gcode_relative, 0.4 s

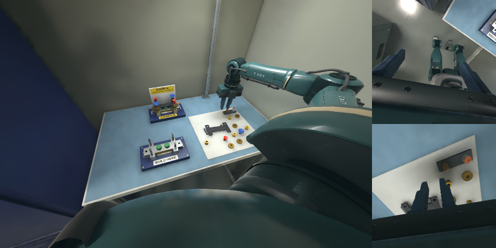R 420 -522 67, 0 1 -100, -44 -90 -1, 23. L 300 217 337, 0 0 -100, 0 -100 0, 110. Base. Head -34 46. Camera 96 -46 479, 58 -40 -71, -57 -82 0

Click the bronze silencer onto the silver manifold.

T1 G91 G1 X1.4 Y-30.2 Z-4.2 A-0.4 B0.5 C7.2 S22.8
